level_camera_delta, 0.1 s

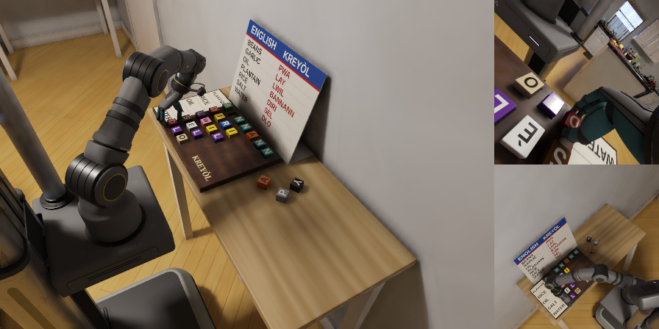R -253 718 951, 2 100 -2, -89 1 -45, 27, tips 12 19 104, 18 58 106, 3 59 105. Base. Camera 755, 0 69 72, 100 0 0

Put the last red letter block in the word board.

R500501500500500502502t500499500i500501500m500501500 B500500500
